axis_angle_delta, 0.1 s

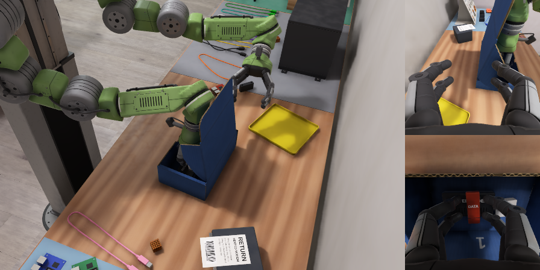R 501 -17 38, -4 0 -100, -3 100 0, 40, tips 18 -28 147, 18 28 147, -18 26 146, -18 -29 146. L 601 164 184, 15 -87 -47, -99 -15 -2, 74, tips 19 43 147, 18 -47 147, -18 -47 147, -18 46 146. Base. Camera 827 -660 891, -29 63 -72, 90 44 3

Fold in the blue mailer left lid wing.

right position: -0.2 -0.3 -1.5; rotation: -0.10 0.99 -0.06 1.9; gripper: 4.0; index: 0.0 0.0 0.0; middle: 0.0 0.4 0.3; ring: 0.0 -0.1 0.2
left position: 0.1 -0.1 -0.1; rotation: -0.90 -0.26 -0.35 0.3; gripper: 7.7; thumb: 0.0 0.2 0.0; index: 0.0 0.1 0.0; middle: 0.0 0.2 0.0; ring: 0.0 0.1 0.0
base: 0.0 0.0 0.0
